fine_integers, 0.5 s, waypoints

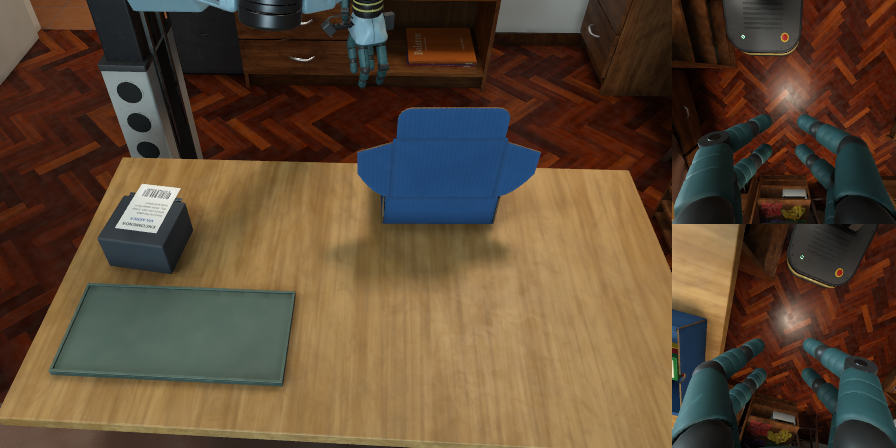R 427 -131 137, 0 0 -100, -34 94 0, 39, tips 19 -28 131, 19 28 131, -19 28 131, -19 -28 131. L 387 123 131, 0 0 -100, -1 100 0, 26, tips 19 21 131, 19 -21 131, -19 -21 131, -19 21 131. Base. Camera 455 -1193 802, -7 69 -73, 100 7 -2
42653,-13086,13713,-5386,30949,-32,3929,1850,-2781,13134,1857,2768,13115,-1857,2793,13117,-1857,-2781,13113,38675,12292,13063,126,-31388,52,2560,1857,2127,13098,1857,-2053,13089,-1857,-2089,13120,-1857,2062,13103,0,0,0

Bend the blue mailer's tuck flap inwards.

42588,-13196,13678,-5378,30951,-36,3995,1851,-2804,13137,1857,2817,13155,-1857,2803,13159,-1857,-2806,13154,38658,12244,13075,126,-31390,57,2615,1856,2149,13103,1857,-2090,13099,-1857,-2126,13129,-1857,2099,13112,1030,1479,-465
